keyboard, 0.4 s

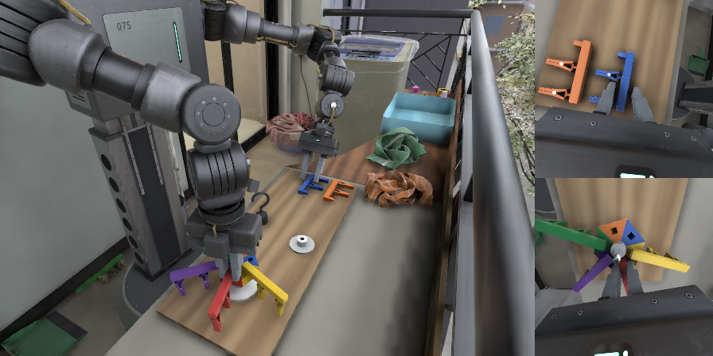R -77 432 382, 0 100 0, 97 0 -25, 12. L 111 495 790, -28 84 -46, -88 -3 48, 30. Camera 525, -1 53 85, 100 3 0

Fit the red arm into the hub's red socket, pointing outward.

R> z16 L> r1 x28
